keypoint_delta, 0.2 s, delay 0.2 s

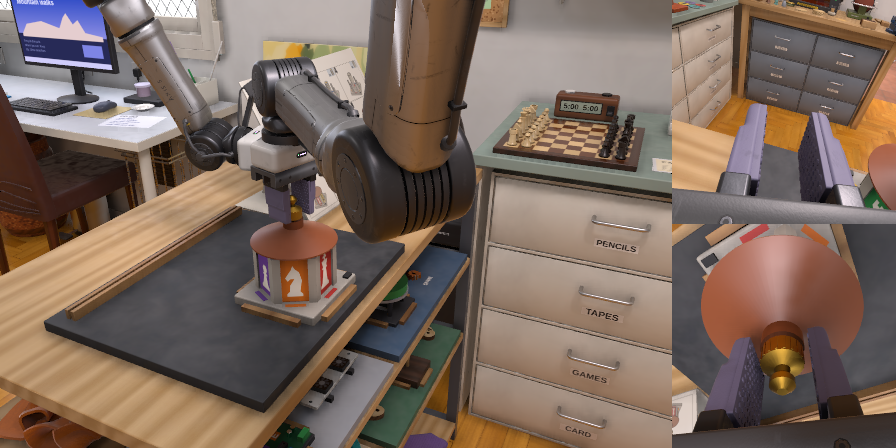R -71 352 791, 0 100 0, -70 0 -72, 34. L -57 327 966, 96 0 -28, -28 0 -96, 26. Base. Camera 513, -1 43 90, 100 2 0

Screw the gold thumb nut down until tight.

R500500500466500516536500485 L500500500 B500500500
